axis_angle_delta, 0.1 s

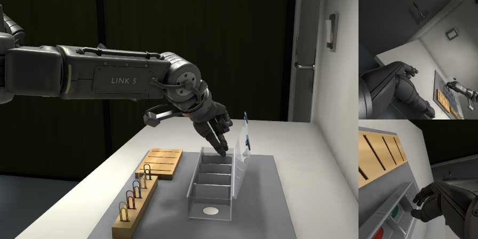R 672 -93 60, 50 -4 -87, 7 100 0, 13, tips 10 26 104, 19 52 105, 5 52 105, -8 34 52, -18 33 47. L 399 287 128, 34 -94 -8, -85 -34 41, 81, tips 13 10 103, 18 -89 104, 3 -89 105, -11 -90 102, -24 -88 86. Base. Camera 641 -791 302, -7 97 -25, 100 7 -1

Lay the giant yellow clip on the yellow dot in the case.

right position: -1.5 0.1 3.1; rotation: -0.11 -0.99 0.00 6.2; gripper: 1.6; thumb: 0.1 -0.1 0.0; index: 0.0 0.1 0.0; middle: 0.0 0.1 0.0; ring: 0.0 0.0 0.2; little: 0.1 0.0 0.1
left position: 0.0 0.0 -0.1
base: 0.0 0.0 0.0
